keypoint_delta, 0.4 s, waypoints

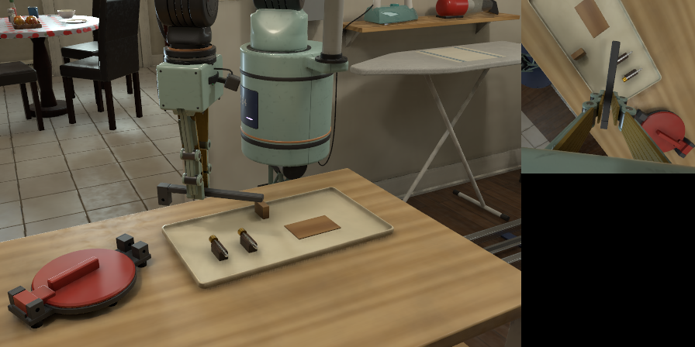R -121 424 919, 0 100 1, -24 1 -97, 17. Camera 538, 0 40 92, 100 0 0

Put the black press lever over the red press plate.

R468497468501500479493500521
